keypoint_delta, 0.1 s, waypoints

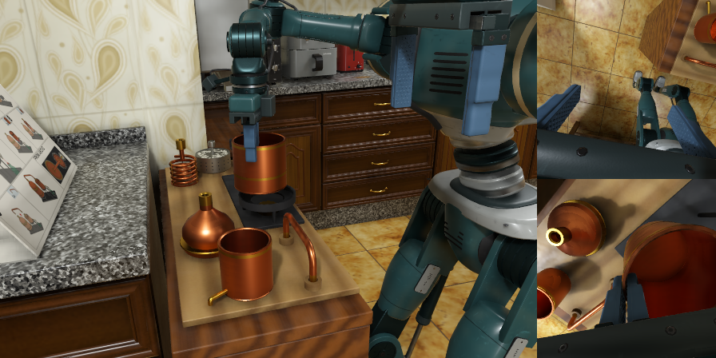R -42 266 814, -1 100 -1, 24 1 97, 5. L 155 97 422, 0 100 0, -25 0 97, 110. Base. Camera 435, -1 36 93, 100 4 0

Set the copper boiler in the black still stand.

R509506502502500508501500498 L500500500 B500500500
